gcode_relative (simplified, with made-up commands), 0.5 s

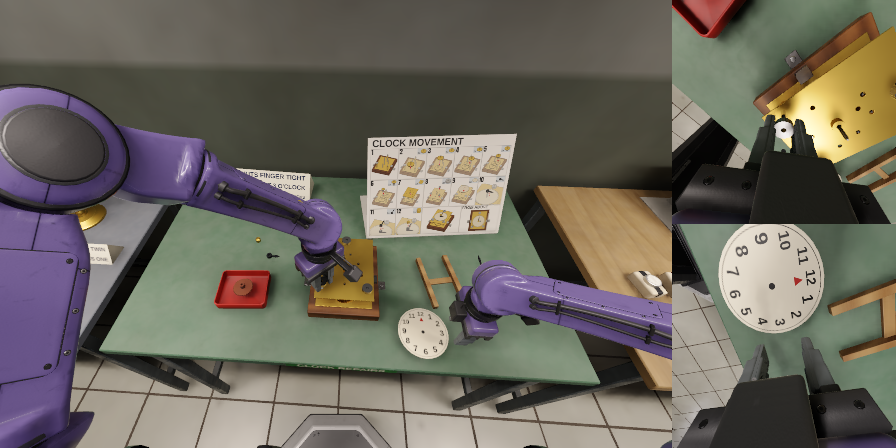R 350 -285 50, 0 0 -100, 100 -7 0, 44. L 441 34 114, 0 0 -100, 62 -78 0, 23. Base. Head 0 50. Camera 127 0 696, 64 0 -77, 0 -100 0

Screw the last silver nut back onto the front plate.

T1 G91 G1 X0.3 Y0.4 Z0.1 A0.1 B0.0 C0.3 S43.7
T2 G91 G1 X0.4 Y1.7 Z-0.5 A0.0 B0.0 C0.0 S0.0
